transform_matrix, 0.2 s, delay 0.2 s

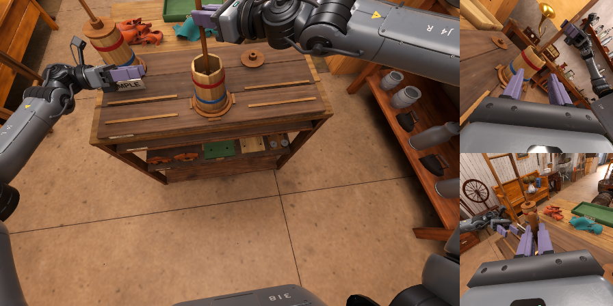R 675 -1 1183, 63 74 -25, 76 -65 0, 13. L 672 209 1046, 6 -100 -4, -82 -7 57, 50. Base. Camera 215 -8 1453, 36 -5 -93, -14 -99 0
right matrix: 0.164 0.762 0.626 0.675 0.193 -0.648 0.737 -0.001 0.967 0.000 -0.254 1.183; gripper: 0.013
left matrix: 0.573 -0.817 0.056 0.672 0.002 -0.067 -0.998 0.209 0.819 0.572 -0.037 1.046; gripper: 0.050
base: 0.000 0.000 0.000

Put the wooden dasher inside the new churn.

right matrix: 0.171 0.768 0.618 0.675 0.192 -0.641 0.743 0.000 0.966 -0.008 -0.257 1.104; gripper: 0.000
left matrix: 0.573 -0.818 0.057 0.672 0.002 -0.068 -0.998 0.209 0.820 0.572 -0.037 1.046
